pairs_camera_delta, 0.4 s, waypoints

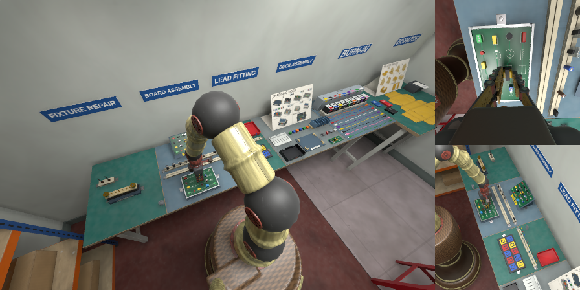R -116 205 951, 0 61 79, -38 -74 56, 22. Base. Camera 1745, 0 -61 -79

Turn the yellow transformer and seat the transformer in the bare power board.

position x=+0 y=+4 z=+5 rotation rx=-0.1 ry=+0.3 rz=+0.3 grip=-5 | base forward=+0 left=+0 turn_left=+0.0
